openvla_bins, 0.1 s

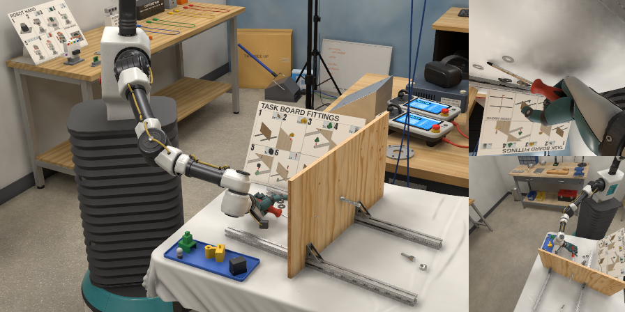R 132 130 2091, 70 -46 55, -15 66 73, 0, tips 53 18 120, 17 30 102, 6 33 70, -9 32 63, -20 33 60. Base. Camera 1853, -3 -90 -44

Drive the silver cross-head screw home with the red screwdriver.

126 122 124 123 124 126 1 128 128 128 128 128 128 128 128 128 128 129 127 128 129 127 128 128 128
